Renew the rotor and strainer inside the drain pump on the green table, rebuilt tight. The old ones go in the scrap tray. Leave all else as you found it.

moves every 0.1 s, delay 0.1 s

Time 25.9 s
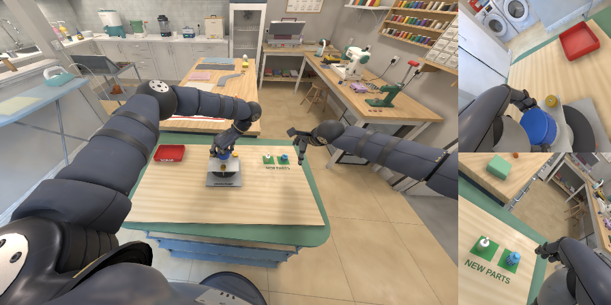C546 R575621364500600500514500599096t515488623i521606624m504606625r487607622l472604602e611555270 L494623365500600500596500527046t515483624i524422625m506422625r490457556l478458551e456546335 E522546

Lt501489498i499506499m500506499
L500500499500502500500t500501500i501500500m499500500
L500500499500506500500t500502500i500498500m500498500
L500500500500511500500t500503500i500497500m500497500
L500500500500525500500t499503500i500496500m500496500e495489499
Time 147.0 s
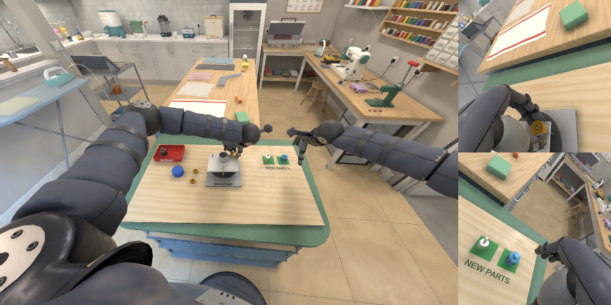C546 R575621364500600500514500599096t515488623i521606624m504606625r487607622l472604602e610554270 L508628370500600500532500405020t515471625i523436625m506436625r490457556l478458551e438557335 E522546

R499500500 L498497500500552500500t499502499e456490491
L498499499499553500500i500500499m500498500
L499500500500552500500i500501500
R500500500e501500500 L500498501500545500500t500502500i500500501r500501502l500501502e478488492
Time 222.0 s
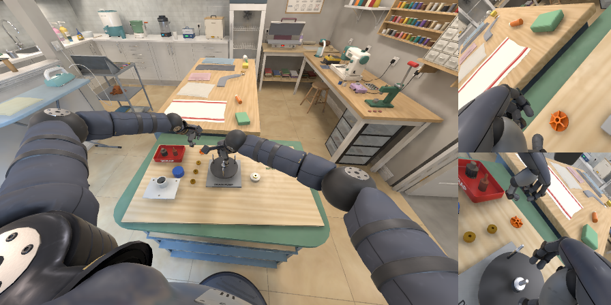C546 R496630365500600500469500595057t515511624i524583625m506583625r490541562l478540556e566572290 L457638399500600500468500405016t517475606i517431608m507456574r490459565l478460559e402556320 E522546

R535480492500505500500r500500502l500500502
R545490490500506500500r500500502e541497490
R549503489500506500500
R547513489499506501500r500500501l501500501
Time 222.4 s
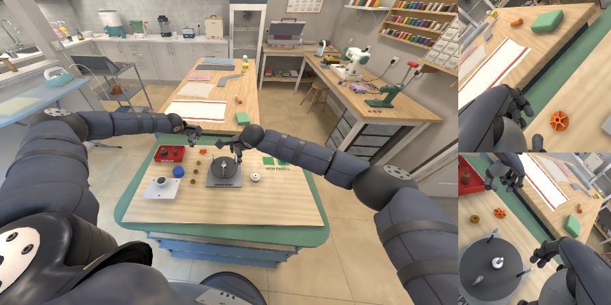C546 R514625361500600501477499597058t515510624i524583625m506584625r490541564l478540558e582570286 L457638399500600500468500405016t517475606i517431608m507456574r490459565l478460559e401556320 E522546

R542523491499506500500r500499501
R536530493500505500500
R527536494500504500500r500499501l500499501
R518538495
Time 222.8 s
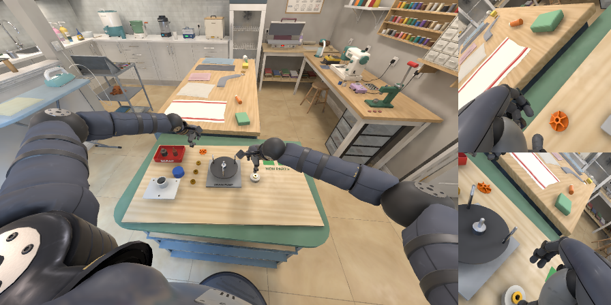C546 R529638358500600500484500599059t515510624i524583625m506584625r490540565l479539559e593576280 L457638399500600500468500405016t517475606i517431608m507456574r490459565l478460559e401556320 E522546

R510532497
R504522499500501500500
R501511500
hold
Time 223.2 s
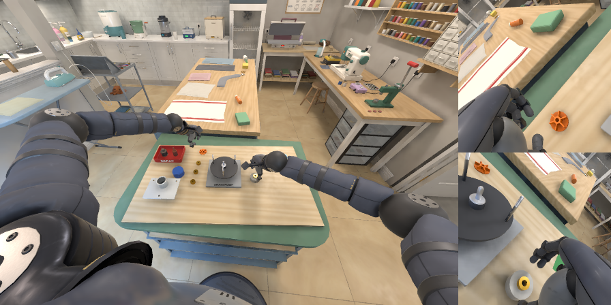C546 R532648357500600500486500599059t515510624i524583625m506584625r490540566l478539560e593580278 L457638399500600500468500405016t517475606i517431608m507456574r490459565l478460559e401556320 E522546

hold
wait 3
R500499501
hold
hold
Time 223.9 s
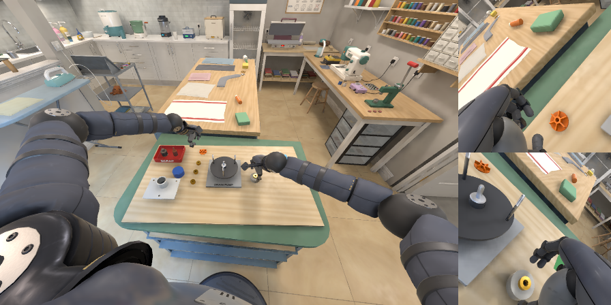C546 R532648357500600500486500599059t515510624i524583625m506584625r490540566l478539560e593581278 L457638399500600500468500405016t517475606i517431608m507456574r490459565l478460559e401556320 E522546

hold
R500508499
R500515499
R500516499
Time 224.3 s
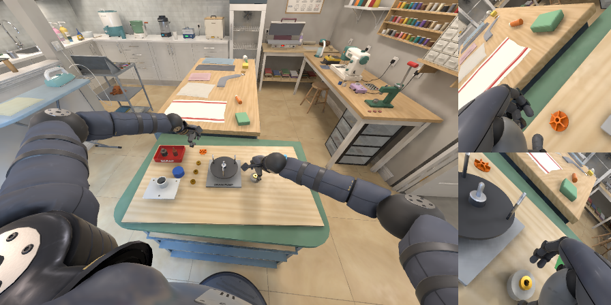C546 R532651357500600500486500599059t515510624i524583625m506584625r490540566l478539560e592582278 L457638399500600500468500405016t517475606i517431608m507456574r490459565l478460559e401556320 E522546

R500513499
R500511499
R500509500
R500506500
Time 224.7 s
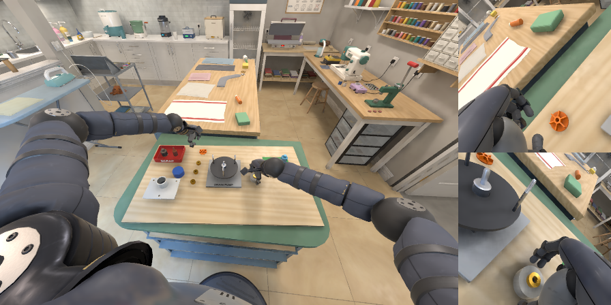C546 R532656357500600500486500599059t515510624i524583625m506584625r490540566l478539560e591585277 L457638399500600500468500405016t517475606i517431608m507456574r490459565l478460559e401556320 E522546

hold
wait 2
Rt500509500i500491500m500492500
Rt500503500i499498500m500499500
Rt500508499i499496500m500497499r500500499l501501499
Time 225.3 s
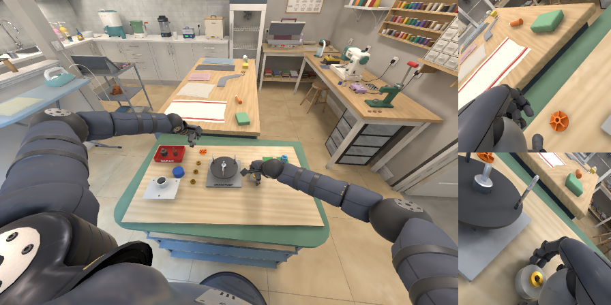C546 R532657357500600500486500599056t515511624i524581625m506582625r490540566l478539560e591585277 L457638399500600500468500405016t517475606i517431608m507456574r490459565l478460559e401556320 E522546

Rt500504500i500495500m500495500r501500500l501500500
Ri500496500m500495500
Rt500503500i500496500m500496500r500500501
Rt500501500i500500501m500499500
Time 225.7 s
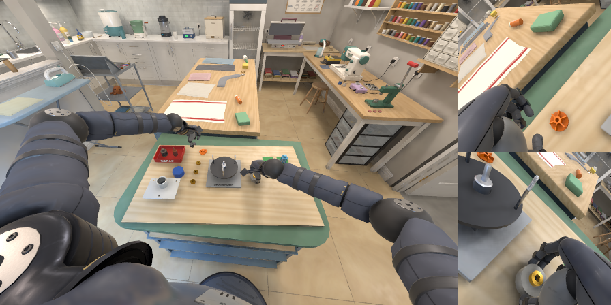C546 R532657357500600500486500599044t515518624i524576626m506576625r490540566l479539560e591585277 L457638399500600500468500405016t517475606i517431608m507456574r490459565l478460559e401556320 E522546

Rt500507499i500497500m500497499r499500499l500501499
Rt501513498i499493499m500494499r500500497l500500497
Rt501517497i499491498m500492498l501500497
R500494500r500500497l501500497
R500483499t501517497i499491499m500491498r500500497l501501497
R498471500500499500500r500500497
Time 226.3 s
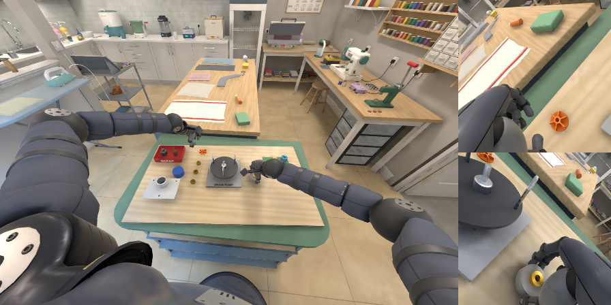C546 R532655357500600500486500599041t515519624i524574625m506575625r490540563l479539556e592584278 L457638399500600500468500405016t517475606i517431608m507456574r490459565l478460559e401556320 E522546

R494461501r500500497l500500498
R487456503500498500500r500500497l500500498e499481508
R479456504500497500500
R471462506499495500500
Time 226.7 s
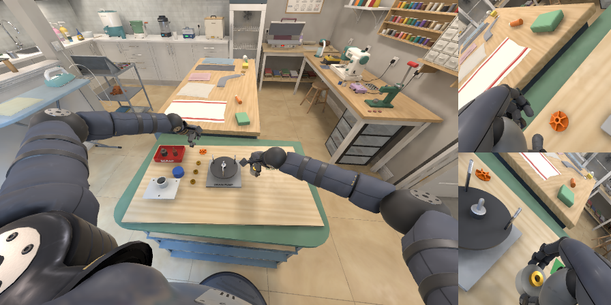C546 R528638358500600500483499599040t515519624i524574626m506575625r490540559l479540553e592575281 L457638399500600500468500405016t517475606i517431608m507456574r490459565l478460559e401556320 E522546

R465467508500494499500r500501498l500501498
R460475509500493500500
R456484509500492500500
R455494510500492500500r499501499l500501499
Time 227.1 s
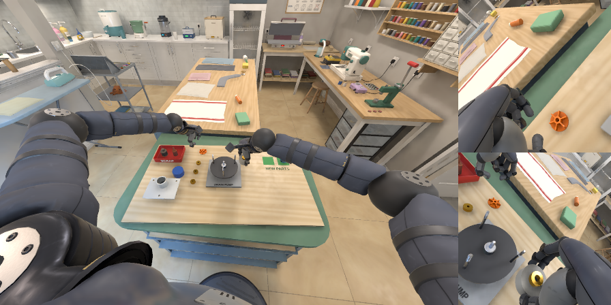C546 R512625361500600500474500596040t515519624i524574626m506575625r490541557l479541551e579569288 L457638399500600500468500405016t517475606i517431608m507456574r490459565l478460559e401556320 E522546

R456505510500493500500
R465514507500495500500
R479519503501497500500r500502499
R492516501
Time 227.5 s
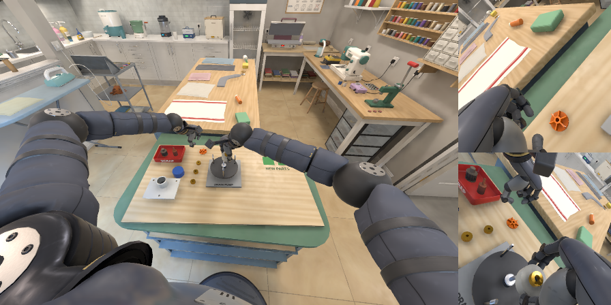C546 R496627365500600499465501594040t515519624i524574626m506575625r490541556l478541551e567570290 L457638399500600500468500405016t517475606i517431608m507456574r490459565l478460559e402556320 E522546

R499508500
hold
hold
hold
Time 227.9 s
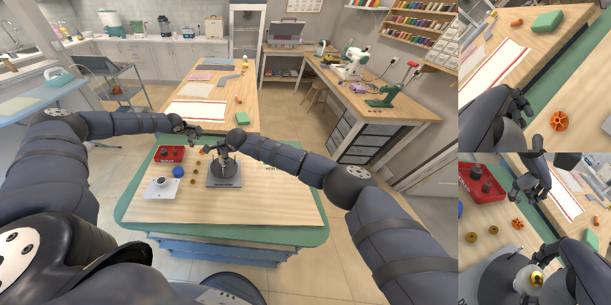C546 R494632365500600500464500593040t515519624i524574626m506575625r490543556l478542551e564572290 L457638399500600500468500405016t517475606i517431608m507456574r490459565l478460559e401556320 E522546

R499503501500499500500
R499506501
R499507500
R500506500
